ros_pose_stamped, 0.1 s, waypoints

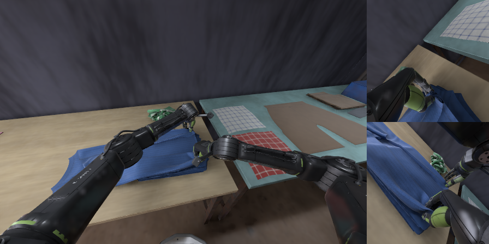R 436 -78 858, 0 0 -100, 89 46 0, 0, tips 17 43 124, 22 58 125, 4 56 126, -12 51 122, -28 52 109. L 653 -46 858, 0 0 -100, -100 7 0, 1, tips 16 -31 124, 22 -47 125, 8 -47 125, -13 -47 122, -28 -49 109. Base. Head 0 40. Camera 107 -1 1369, 76 0 -64, 0 -100 0
right_pose: {position: {x: 0.4363, y: -0.0780, z: 0.8581}, orientation: {x: -0.521, y: -0.854, z: -0.002, w: 0.000}}
right_gripper: {position: 0.0000}
right_thumb: {thumb_x: 0.0171, thumb_y: 0.0427, thumb_z: 0.1241}
right_index: {index_x: 0.0223, index_y: 0.0579, index_z: 0.1253}
right_middle: {middle_x: 0.0040, middle_y: 0.0560, middle_z: 0.1260}
right_ring: {ring_x: -0.0125, ring_y: 0.0505, ring_z: 0.1220}
right_little: {little_x: -0.0279, little_y: 0.0522, little_z: 0.1092}
left_pose: {position: {x: 0.6525, y: -0.0457, z: 0.8578}, orientation: {x: 0.682, y: -0.731, z: -0.003, w: 0.000}}
left_gripper: {position: 0.0012}
left_thumb: {thumb_x: 0.0159, thumb_y: -0.0309, thumb_z: 0.1240}
left_index: {index_x: 0.0216, index_y: -0.0471, index_z: 0.1246}
left_middle: {middle_x: 0.0077, middle_y: -0.0471, middle_z: 0.1255}
left_ring: {ring_x: -0.0127, ring_y: -0.0470, ring_z: 0.1218}
left_little: {little_x: -0.0279, little_y: -0.0491, little_z: 0.1090}
base: {forward: 0.0000, left: 0.0000, turn_left: 0.000}
head: {pan: 0.000, tilt: 0.699}

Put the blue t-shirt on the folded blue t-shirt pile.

right_pose: {position: {x: 0.4363, y: -0.0780, z: 0.8621}, orientation: {x: -0.523, y: -0.853, z: 0.000, w: 0.002}}
right_thumb: {thumb_x: 0.0200, thumb_y: 0.0745, thumb_z: 0.1063}
right_index: {index_x: 0.0201, index_y: 0.0406, index_z: 0.1174}
right_middle: {middle_x: 0.0046, middle_y: 0.0447, middle_z: 0.1199}
right_ring: {ring_x: -0.0125, ring_y: 0.0506, ring_z: 0.1220}
right_little: {little_x: -0.0280, little_y: 0.0517, little_z: 0.1093}
left_pose: {position: {x: 0.6525, y: -0.0457, z: 0.8618}, orientation: {x: 0.680, y: -0.734, z: -0.005, w: 0.001}}
left_gripper: {position: 0.0000}
left_thumb: {thumb_x: 0.0191, thumb_y: -0.0645, thumb_z: 0.1096}
left_index: {index_x: 0.0182, index_y: -0.0294, index_z: 0.1152}
left_middle: {middle_x: 0.0051, middle_y: -0.0379, middle_z: 0.1204}
left_ring: {ring_x: -0.0127, ring_y: -0.0465, ring_z: 0.1217}
left_little: {little_x: -0.0278, little_y: -0.0491, little_z: 0.1090}
base: {forward: 0.0003, left: -0.0008, turn_left: 0.000}
head: {pan: 0.001, tilt: 0.699}
